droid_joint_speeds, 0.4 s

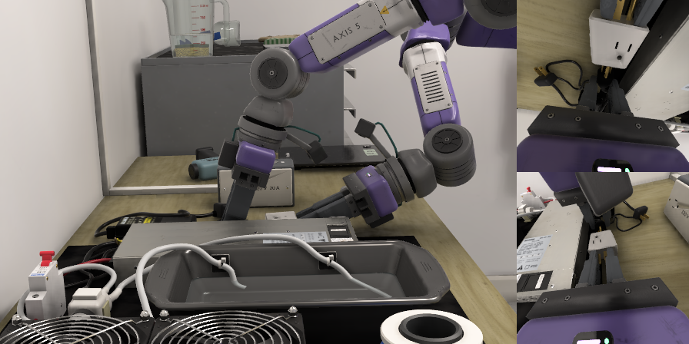R joints -3 80 31 99 25 -75 127, 580 95 775, 91 5 -40, 5 -100 0, 16. L joints -9 71 -7 51 -24 44 23, 689 100 779, 33 2 -94, -5 100 1, 24. Torso joints 136. Camera 631 1047 1085, 2 -97 -24, -100 -1 -3

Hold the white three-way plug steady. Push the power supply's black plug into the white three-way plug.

[0.00, 0.00, 0.00, 0.00, 0.00, 0.00, 0.00, 1.00, -0.04, -0.10, -0.04, 0.23, -0.02, -0.10, 0.07, 1.00, 0.000]
